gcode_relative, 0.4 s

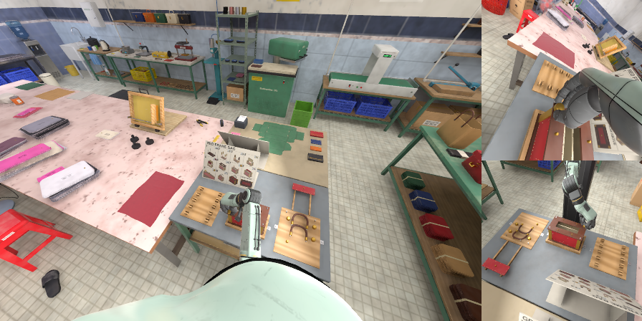R 476 259 155, -1 0 -100, 18 98 0, 15, tips 20 39 148, 31 73 150, 8 73 150, -13 48 74. Base. Head 23 46. Camera 104 32 1011, 64 27 -72, 39 -92 0

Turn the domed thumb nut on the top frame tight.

G91 G1 X-0.2 Y0.2 Z-0.8 A-0.1 B-0.1 C-28.4 S0.4
M100 (thumb) -1.4 -2.5 1.7
M100 (index) 0.2 0.5 1.0
M100 (middle) -0.3 1.7 0.4
M100 (ring) 0.0 1.5 -4.4
